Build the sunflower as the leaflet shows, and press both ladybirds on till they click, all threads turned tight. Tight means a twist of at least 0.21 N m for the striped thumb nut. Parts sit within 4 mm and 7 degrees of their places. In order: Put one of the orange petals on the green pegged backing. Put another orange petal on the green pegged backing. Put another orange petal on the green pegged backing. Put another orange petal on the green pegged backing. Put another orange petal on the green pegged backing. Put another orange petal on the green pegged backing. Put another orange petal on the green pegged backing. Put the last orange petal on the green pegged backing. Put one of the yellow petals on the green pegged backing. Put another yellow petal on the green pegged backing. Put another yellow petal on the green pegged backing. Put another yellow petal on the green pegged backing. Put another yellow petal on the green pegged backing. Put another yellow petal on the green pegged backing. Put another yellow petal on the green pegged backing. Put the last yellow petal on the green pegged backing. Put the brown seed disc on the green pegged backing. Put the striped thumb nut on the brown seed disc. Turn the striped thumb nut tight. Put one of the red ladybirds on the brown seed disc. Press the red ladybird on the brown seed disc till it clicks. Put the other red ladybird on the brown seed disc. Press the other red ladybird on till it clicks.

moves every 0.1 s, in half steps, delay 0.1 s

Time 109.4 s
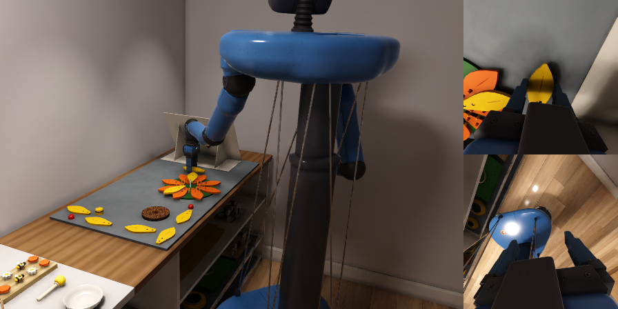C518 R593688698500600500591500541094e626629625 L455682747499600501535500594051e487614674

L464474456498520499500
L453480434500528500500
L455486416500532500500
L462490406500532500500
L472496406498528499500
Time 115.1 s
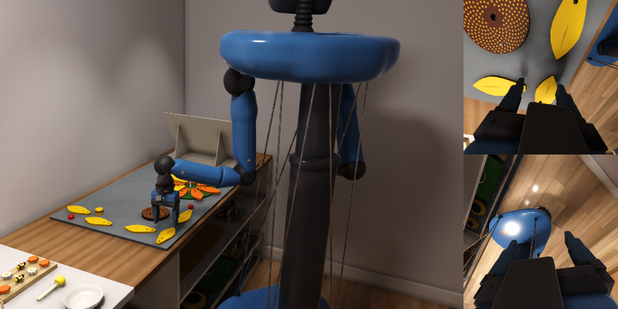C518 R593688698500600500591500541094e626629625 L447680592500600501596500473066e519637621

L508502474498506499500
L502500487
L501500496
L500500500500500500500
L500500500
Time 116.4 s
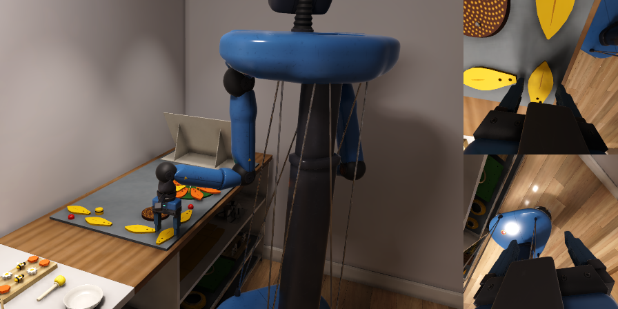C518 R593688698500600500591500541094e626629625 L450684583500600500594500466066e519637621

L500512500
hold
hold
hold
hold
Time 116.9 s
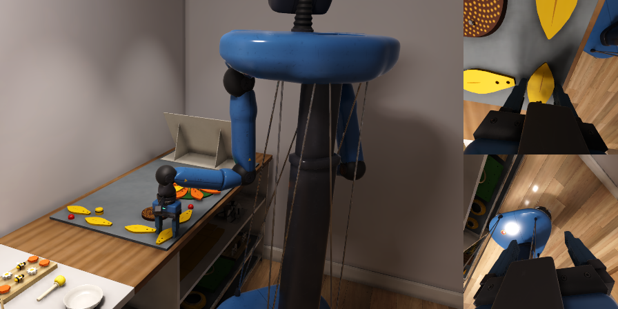C518 R593688698500600500591500541094e626629625 L450686583500600500594500466052e519637622

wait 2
L500498500
L500486500
L498474503
L491476520500504500500
L481482545500510500500
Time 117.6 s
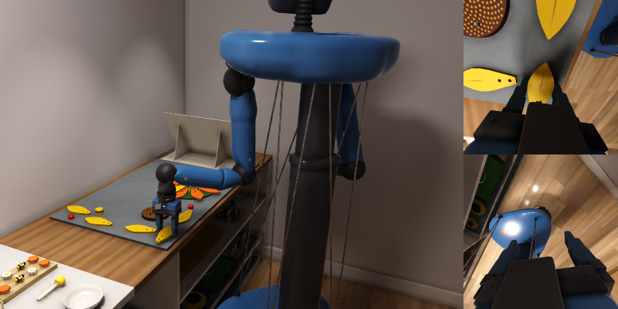C518 R593688698500600500591500541094e626629625 L450683584500600500594500466051e519637621

L472484573500516500500
L466484593500522500500
L464486609502526501500
L468488618502528501500
L473492625502530501500
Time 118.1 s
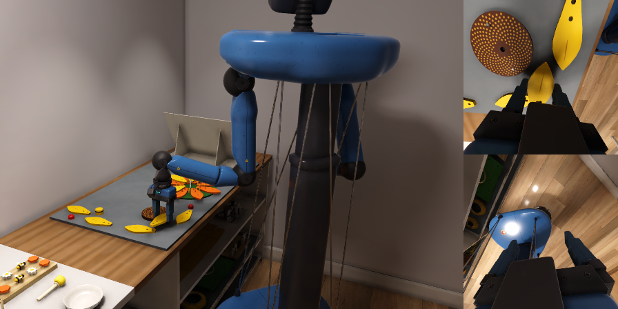C518 R593688698500600500591500541094e626629625 L442678604500600499587500451051e519638618

L481494627503532499500
L491494627503534499500
L501496626503536499500
L515496627503536499500
L529496624501538498500
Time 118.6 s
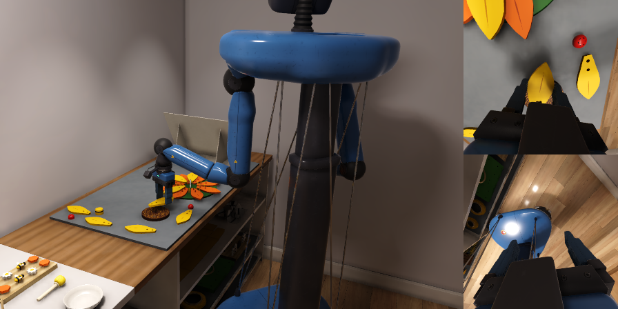C518 R592688698500600500591500541094e626629625 L438677635500600499570500429051e513638616

L544496620502538501500
L557496612503538499500
L573496603501538498500
L583496595501538498500
L592498585503536499500
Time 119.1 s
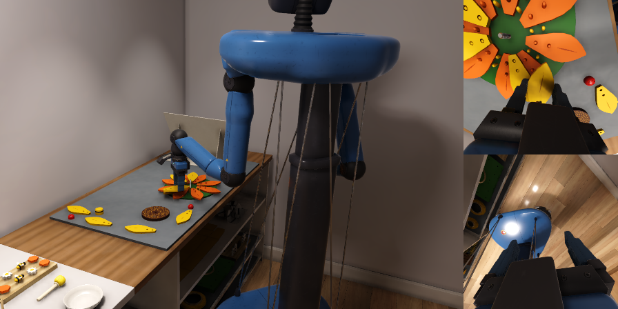C518 R593688698500600500591500541094e626629625 L452676670499600499538499407051e509638619

L599502575501536498500
L600506563501532498500
L592510550501526498500
L573512535501520498500
L552510523501514498500
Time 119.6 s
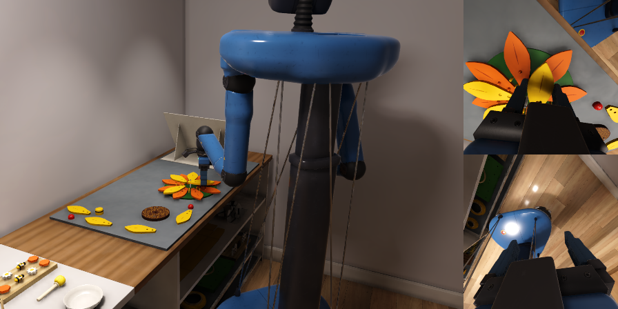C518 R593688698500600500591500541094e626629625 L478677689499600500508500400051e510638619

L531508514501508498500
L515504506
L506502502
L502500501
L500500500500502500500
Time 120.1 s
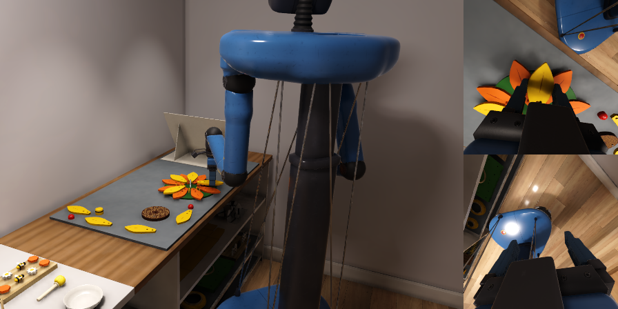C518 R593688698500600500591500541094e626629625 L486678693500600500501500400051e510638619

hold
hold
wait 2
L499502502
L499508502
L499510502
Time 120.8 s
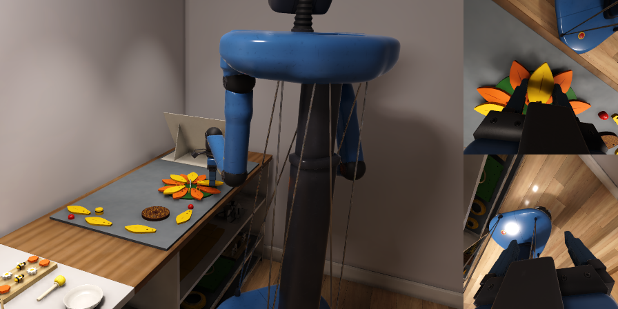C518 R593688698500600500591500541094e626629625 L486679693500600500500500400051e510638619

L500510500
L500510500
L500508500
L500504500
hold
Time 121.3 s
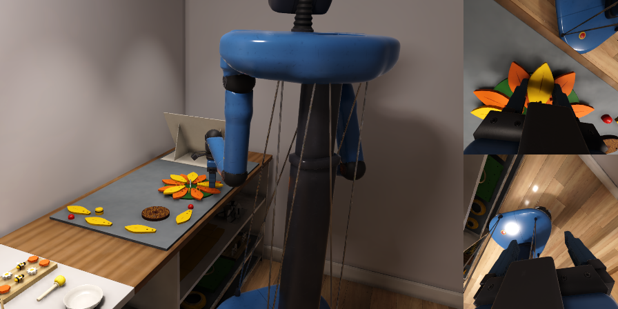C518 R593688698500600500591500541094e626629625 L485681693500600500500500400051e510638619

hold
L500500500500498500510
L500500500500498500509
L500498500500500500500
hold
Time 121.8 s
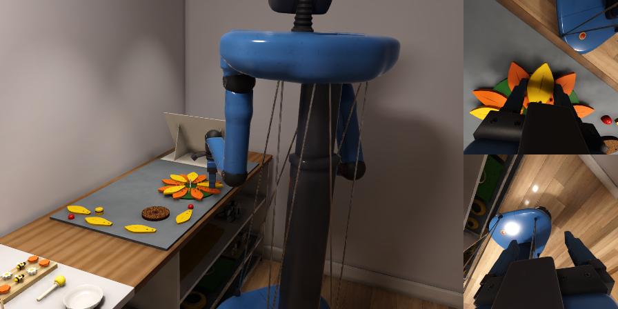C518 R593688698500600500591500541094e626629625 L485682693500600500501500400061e510638619

L500496500
L500484500
L500474500
L500480500
L500492500500500500510
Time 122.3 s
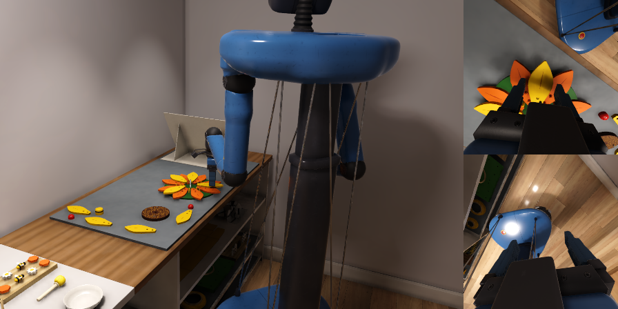C518 R593688698500600500591500541094e626629625 L485678693500600500501500400060e510638619

hold
hold
hold
hold
hold
hold
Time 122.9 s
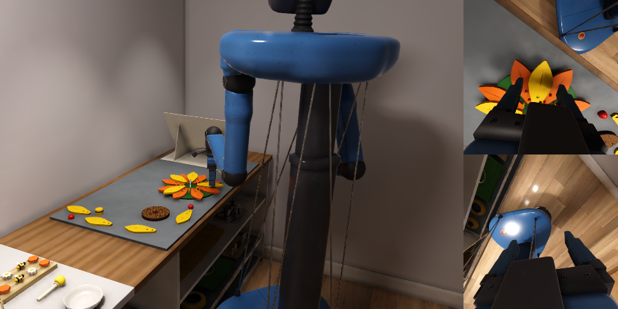C518 R593688698500600500591500541094e626629625 L485678693500600500501500400070e510638619

hold
B498502500
B494507500
B487513500
B480520499
B474526499
B470531499
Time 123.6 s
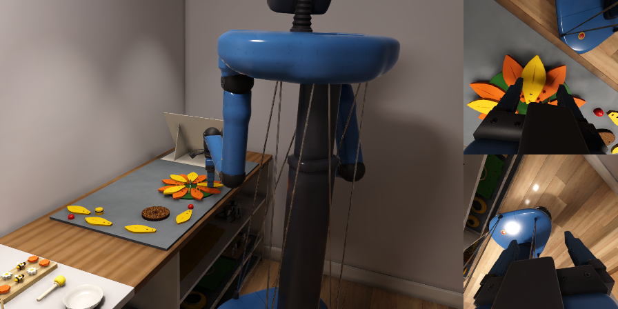C518 R591688693500600500591500541094e623629618 L484678689500600500501500400070e507638613

B468533499
B467534499
B468533499
B470531499
B474528499
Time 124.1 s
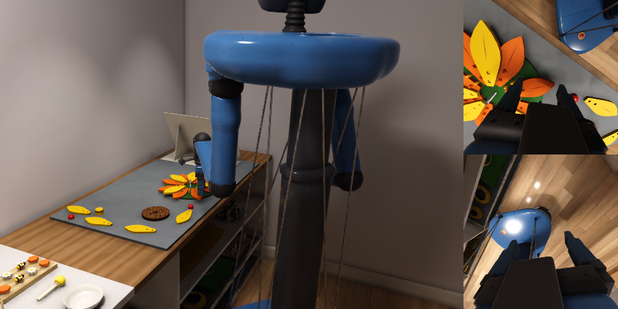C518 R581688667500600500591500541094e614629594 L474678663500600500500500400070e498638590

B479523499
B484516500
B490509500
hold
hold
